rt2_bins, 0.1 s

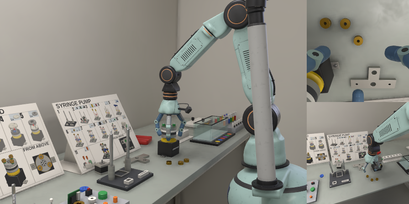R 343 22 1029, 0 -1 -100, 59 81 0, 81, tips 0 -49 146, 42 24 147, -42 24 147. Base. Camera -259 1156 1340, 51 -85 -13, -86 -52 1

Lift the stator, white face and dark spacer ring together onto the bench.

0 132 121 141 129 128 117 109 128 128 128 128 128 128 128 128 128 128 128 128
